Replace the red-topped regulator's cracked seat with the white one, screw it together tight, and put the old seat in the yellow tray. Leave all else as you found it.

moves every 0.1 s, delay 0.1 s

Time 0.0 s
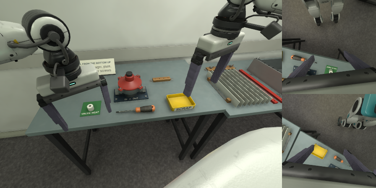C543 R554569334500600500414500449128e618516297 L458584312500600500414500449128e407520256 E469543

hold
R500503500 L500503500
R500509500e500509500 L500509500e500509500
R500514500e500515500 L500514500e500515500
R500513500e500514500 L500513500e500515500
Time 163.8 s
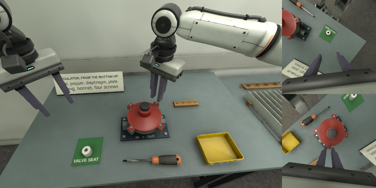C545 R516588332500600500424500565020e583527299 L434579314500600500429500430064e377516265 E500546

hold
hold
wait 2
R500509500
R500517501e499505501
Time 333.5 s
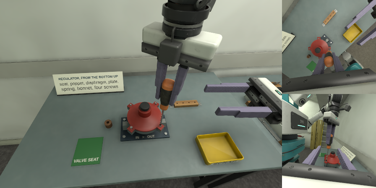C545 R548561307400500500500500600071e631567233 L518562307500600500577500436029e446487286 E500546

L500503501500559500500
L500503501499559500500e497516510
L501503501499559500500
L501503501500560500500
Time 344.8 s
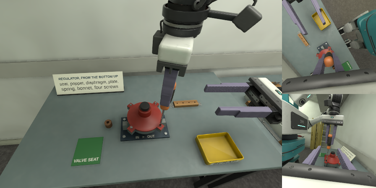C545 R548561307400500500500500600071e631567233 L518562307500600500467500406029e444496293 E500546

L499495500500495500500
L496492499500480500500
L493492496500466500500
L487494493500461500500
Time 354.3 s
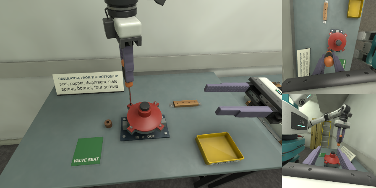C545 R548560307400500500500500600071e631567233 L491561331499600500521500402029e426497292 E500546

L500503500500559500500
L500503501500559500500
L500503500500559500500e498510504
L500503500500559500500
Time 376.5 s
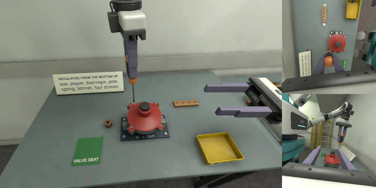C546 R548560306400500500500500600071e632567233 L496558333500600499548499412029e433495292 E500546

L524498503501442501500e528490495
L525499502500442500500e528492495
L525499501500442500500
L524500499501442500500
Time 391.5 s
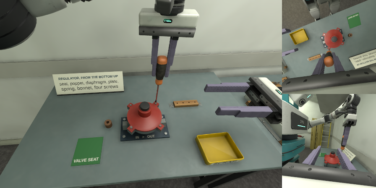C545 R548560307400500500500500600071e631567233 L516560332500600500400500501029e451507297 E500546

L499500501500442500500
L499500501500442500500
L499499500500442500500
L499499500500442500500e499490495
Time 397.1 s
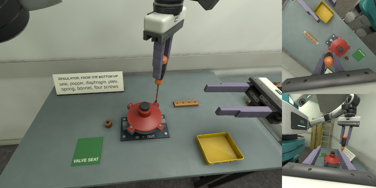C546 R548560306400500500500500600071e631567233 L516560333500600500454500411029e451504296 E500546

L500499500500442500500
L499500500500442500500
L499500500500442500500
L499499499500442500500
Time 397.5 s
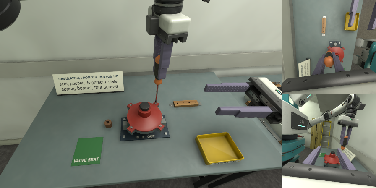C546 R548560306400500500500500600071e631567233 L516560333500600500539500408029e451501294 E500546

L499499499500442500500e502489494
L500500498500442500500
L500500498500442500500
L500500499500443500500
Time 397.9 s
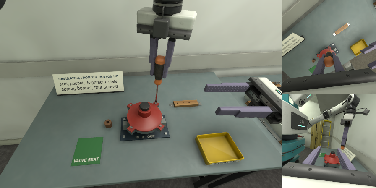C545 R548560306400500500500500600071e631567233 L515560332500600500596500472029e452496292 E500546

L500499499500443500500
L501500499500442500500
L501500499500442500500e507490493
L501500500500442500500
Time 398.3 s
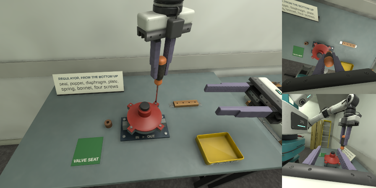C545 R548560306400500500500500600071e631567233 L516560332500600500583500556029e453493290 E500546

L501501500500446500500
L501504500500466500500
L500506500
L499505500
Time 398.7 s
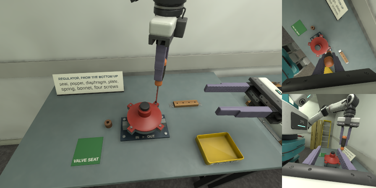C545 R548560307400500500500500600071e631567233 L516561332500600500534500594029e455490287 E500546

hold
hold
hold
L500503500499525500500
L499503500500549500500
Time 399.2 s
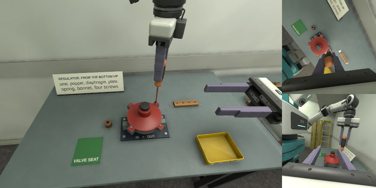C545 R548560307400500500500500600071e631567233 L516562332500600500533500594029e455490287 E500546

L499503500500558500500e495508507
L499503501500559500500
L499503501500559500500
L499503501499559500500
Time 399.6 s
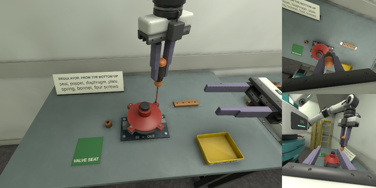C545 R548560307400500500500500600071e631567233 L516562332500600500591500542029e453493290 E500546

L499503501500559500500
L500503501500559500500
L500503502500560500500
L500503502500560500500e499508505
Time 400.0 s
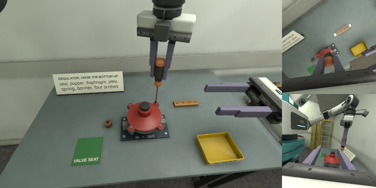C545 R548560307400500500500500600071e631567233 L516562332500600501585500447029e451499294 E500546

L500503502500559500500
L500503501500559500500
L500503501500559500500
L501503501500559500500
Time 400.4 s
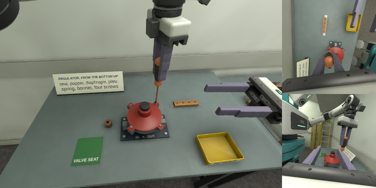C545 R548560307400500500500500600071e631567233 L516562332500600500524500403029e451501295 E500546

L501503501500559500500
L501503501500559500500
L501503500500559500500
L501503500500559500500e500505502
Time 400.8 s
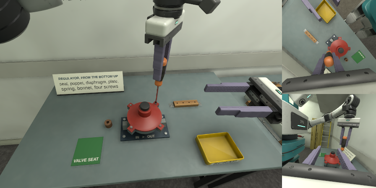C545 R548560307400500500500500600071e631567233 L516562333500600500440500420029e451505296 E500546

L501503500500559500500
L500503500500559500500
L500503500500560500500
L500502500500555500500
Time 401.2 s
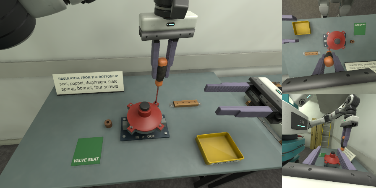C545 R548560307400500500500500600071e631567233 L516562332500600500400500495029e451507297 E500546

L500499500500535500500
L500495500500509500500
L500494501500478500500
L500497501500454500500
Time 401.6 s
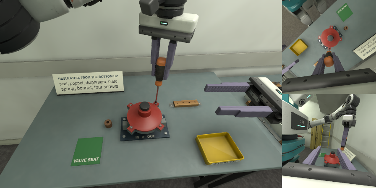C546 R548560306400500500500500600071e631567233 L516561332500600500410500544029e451508297 E500546

L500500501500444500500
L500500501500442500500e500492497
L499499501500442500500
L499499500500443500500
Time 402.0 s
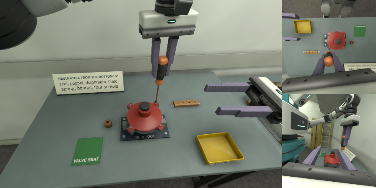C546 R548560306400500500500500600071e631567233 L516560332500600500405500468029e452506297 E500546

L499500500500442500500
L499500500501442500500
L499500500501442500500
L499499500500442500500e499491495
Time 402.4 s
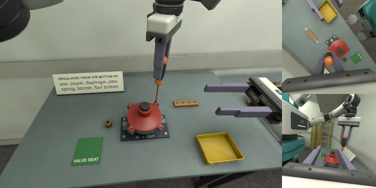C546 R548560306400500500500500600071e631567233 L516561332500600500464500407029e452503295 E500546

L499499500500442499500
L499500499500442500500
L499500499500442500500
L500500499500442500500
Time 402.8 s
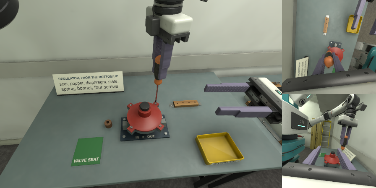C545 R548560306400500500500500600071e631567233 L516560332500600500549500413029e451500294 E500546

L500499499500442500500e502489493
L500500499500442500500
L500500499500442500500
L500500499500443500500
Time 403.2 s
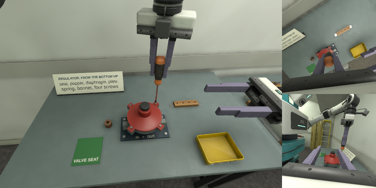C545 R548560307400500500500500600071e631567233 L515560332500600500599500483029e452496291 E500546

L501499499500443500500
L501499499500442500500
L501500500500442500500
L501502500500446500500e508491492
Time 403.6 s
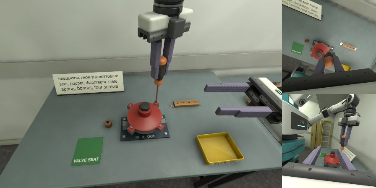C545 R548560306400500500500500600071e631567233 L516560332500600500576500565029e454492289 E500546

L501505500500466500500
L500506499
L500504500
L500503500
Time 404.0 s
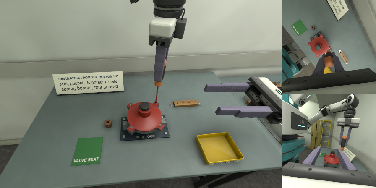C545 R548560307400500500500500600071e631567233 L516562332500600500533500594029e456490287 E500546

hold
hold
L500504501499522500500
L499504501500544500500
L499505500500552500500
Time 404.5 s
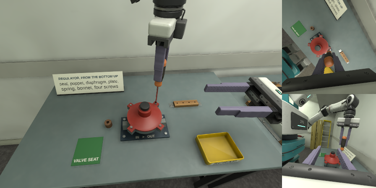C545 R548560307400500500500500600071e631567233 L516562332500600500553500585029e455491288 E500546

L499505501500552500500
L499505501500553500500
L499505501499553500500
L499504501500553500500
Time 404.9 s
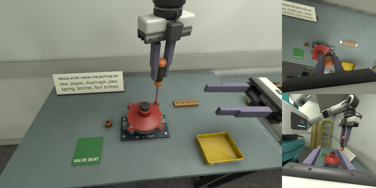C545 R548560307400500500500500600071e631567233 L516562332500600500595500532029e453494291 E500546

L499504501500553500500e497507505
L500504502500553500500
L500504502500553500500
L500504501500553500500
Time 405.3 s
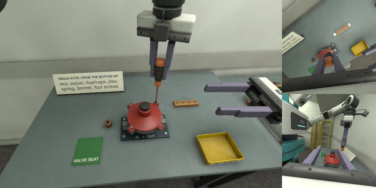C545 R548560307400500500500500600071e631567233 L516562332500600500590500456029e452497293 E500546

L500504501500553500500
L500504501500553500500
L500504502500553500500
L501504502500554500500
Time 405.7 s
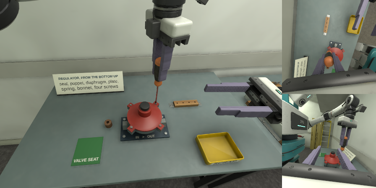C545 R548560307400500500500500600071e631567233 L516562332500600501533501406029e451501295 E500546

L501504501500551500500
L501504501500533500500
L500504501500514500500
hold
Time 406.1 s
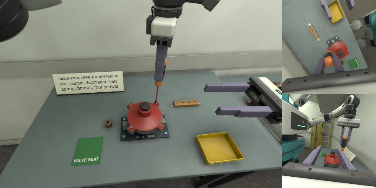C545 R548560307400500500500500600071e632567233 L516562333500600500471500404029e451504296 E500546

hold
L500499500500500500500
L500495500500494500500
L502492497500480500500e502490495
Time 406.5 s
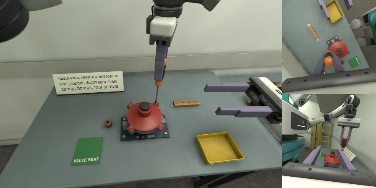C546 R548560306400500500500500600071e631567233 L516561332500600500471500404029e451504296 E500546

L504492494500467500500
L506494488501461500500
L507497482500460500500
L507497476500459500500
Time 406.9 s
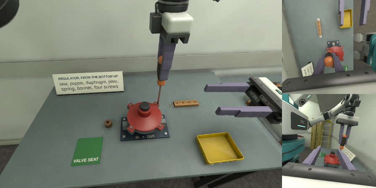C546 R548560306400500500500500600071e631567233 L518559328500600501520501402029e452500294 E500546

L504497472500459500500
L498498469500460500500
L493499468499460500500
L487499469499459500500e481478487
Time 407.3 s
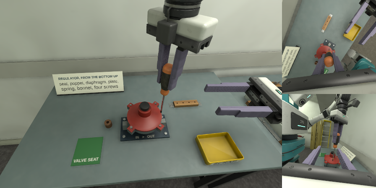C545 R548560307400500500500500600071e631567233 L518558314500600501578501437029e447491289 E500546

L481499472499459500500e478477484
L476499476500459500500
L472499481500460500500
L470499488499460500500
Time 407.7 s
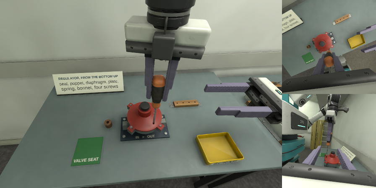C545 R548560306400500500500500600071e631567233 L510558304500600501599500487029e439484284 E500546

L470500494499460500500
L473501500499460500500
L476501503499459501500e488488484
L482502505500459501500
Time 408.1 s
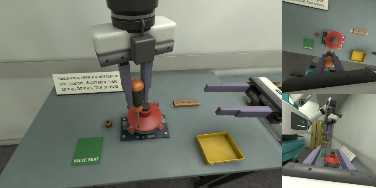C545 R548560307400500500500500600071e632567233 L497558303501600500589500546029e428478277 E500546

L488502505500460501500
L494503503500460500500
L498503502500463500500
L500502500500477500500
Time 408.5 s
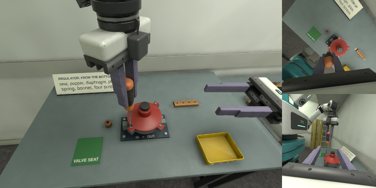C546 R548560306400500500500500600071e631567233 L493559304500600500546500589029e427473271 E500546

L501502500
L500505500
L500506500
L500504500
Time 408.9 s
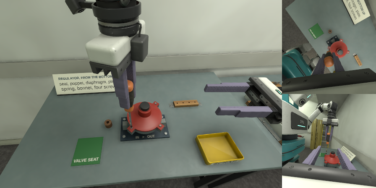C546 R548560306400500500500500600071e631567233 L492561304500600500533500594029e429472270 E500546

hold
L500503500
hold
L500503500500504500500
L500503500500525500500
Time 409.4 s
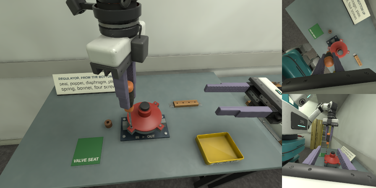C545 R548560307400500500500500600071e631567233 L493561304500600500534500594029e429472270 E500546

L499503500500547500500
L499503501500556500500e487516517
L499503501499558500500
L499503501500559500500
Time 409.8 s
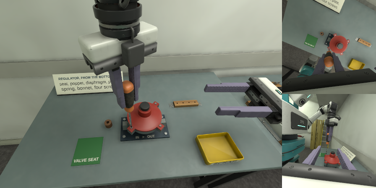C545 R548560307400500500500500600071e631567233 L492561305499600500591500542029e424479277 E500546

L499503501500559500500
L499503501499559500500e491518514
L499503502499559500500
L499503501500559500500
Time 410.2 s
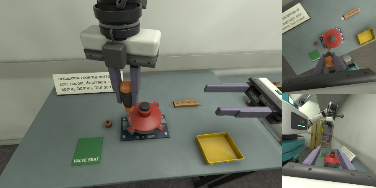C545 R548561307400500500500500600071e631567233 L492561305499600500594501467029e422485282 E500546

L499503501500559500500
L500503502500559500500e496517511
L500503502499559500500
L500503501500559500500
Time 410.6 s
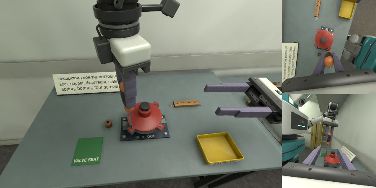C545 R548561307400500500500500600071e631567233 L492561305500600500534500406029e419492287 E500546

L500503501500559500500e498516509
L501503501500559500500
L501503501500559500500
L501503500500559500500
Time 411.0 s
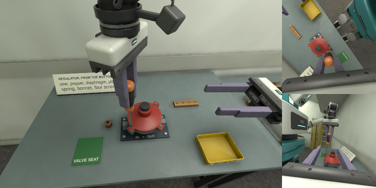C545 R548560307400500500500500600071e631567233 L493561305500600500449500414029e419499291 E500546

L501503500500559500500e500514507
L501503500500559500500
L500503500500558500500
L500503500500558500500
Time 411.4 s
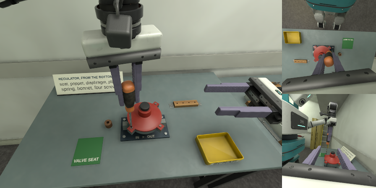C545 R548561307400500500500500600071e631567233 L493561305500600500401500485029e420505294 E500546

L500502500500555500500e500511504
L500499500500535500500
L500495500500509500500
L500494501500478500500
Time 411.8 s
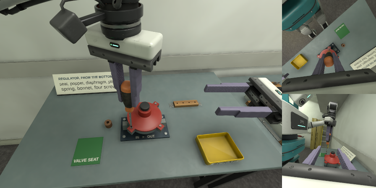C546 R548560306400500500500500600071e631567233 L493561305500600500410500544029e420509296 E500546

L500497501500454500500
L500500501500444500500
L499500501500442499500e497486493
L499499500500442499500
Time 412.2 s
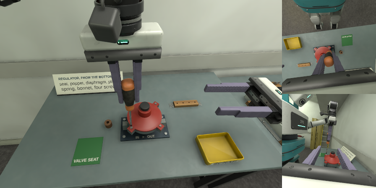C546 R548560306400500500500500600071e631567233 L493560305500600500402500479029e420506295 E500546

L499499500500442500500
L499500501500442500500e500485492
L499500501500442500500
L499499500500442500500
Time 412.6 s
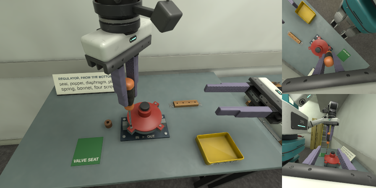C546 R548560306400500500500500600071e631567233 L492560305500600500454500411029e419499291 E500546

L499500499500443500500e500484490
L500500499500443500500
L500499499500442500500
L499500500500442500500e502482488
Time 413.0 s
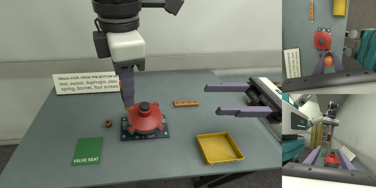C545 R548560307400500500500500600071e631567233 L492560305500600500539500408029e419493287 E500546

L499500499501442500500
L500499499501442500500
L500499499500442500500
L500500499500442500500e508482486
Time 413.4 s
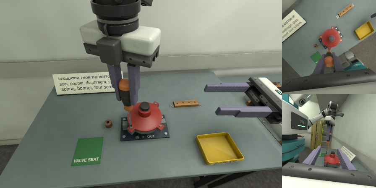C545 R548560307400500500500500600071e631567233 L492560305500600500596500472029e421485282 E500546

L501500499500442500500
L501499499500442500500
L501500500500443500500
L501501500500443500500e514482481
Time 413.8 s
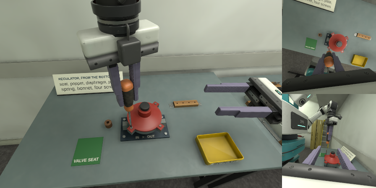C545 R548561307400500500500500600071e631567233 L492560304500600500582500557029e424478276 E500546

L501501500500446500500
L501503500500466500500
L500506500
L499505500
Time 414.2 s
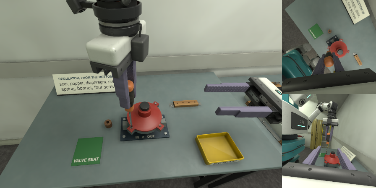C545 R548560307400500500500500600071e631567233 L493561304500600500533500594029e430472269 E500546

hold
hold
L500503500500525500500
L499503500500549500500
L499503500499558500500
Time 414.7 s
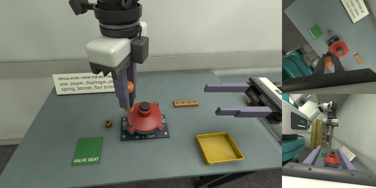C545 R548560307400500500500500600071e631567233 L493561304500600500547500588029e429473271 E500546

L498503501499559500500
L499503501500559500500e487518516
L499503501500559499500
L499503501499559500500
